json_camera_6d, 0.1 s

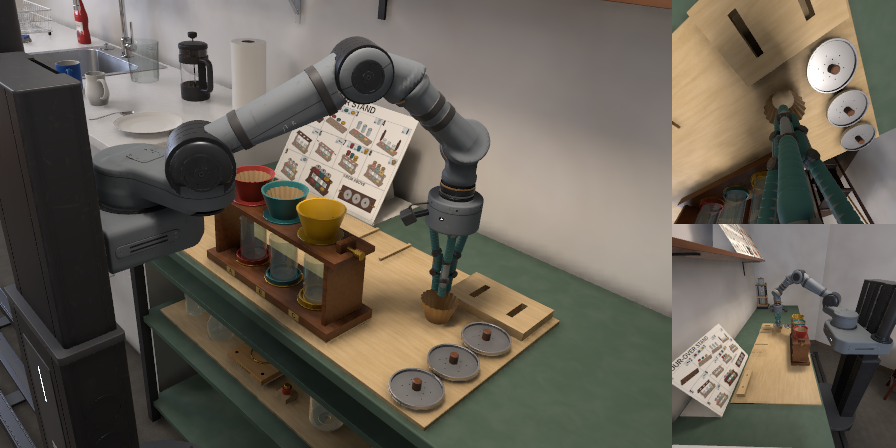R 209 123 1177, -5 89 46, 81 31 -51, 10. Base. Camera 1500, 5 -89 -46
{"arm": {"position": [0.209, 0.123, 1.177], "rotation": [0.590, -0.342, 0.732, 0.806, 0.307, -0.506], "gripper": 0.010}, "base": [0.000, 0.000, 0.000]}

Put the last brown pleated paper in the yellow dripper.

{"arm": {"position": [0.207, 0.135, 1.182], "rotation": [0.589, -0.342, 0.732, 0.806, 0.306, -0.506], "gripper": 0.010}, "base": [0.000, 0.000, 0.000]}
